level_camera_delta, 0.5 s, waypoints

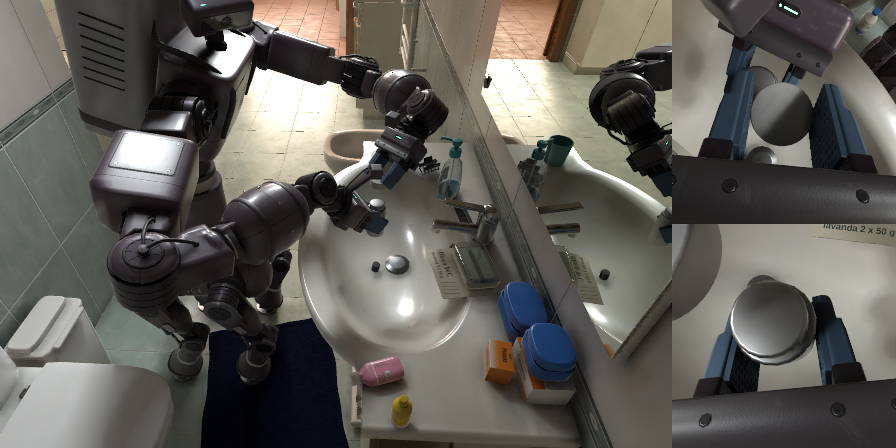R 83 614 725, 73 64 24, 37 -6 -93, 39. L 93 525 763, -59 63 -51, -62 5 78, 41. Camera 1557, 0 65 76, 100 1 0

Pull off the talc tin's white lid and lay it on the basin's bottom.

R550515360501549506490 L525620522507470499490
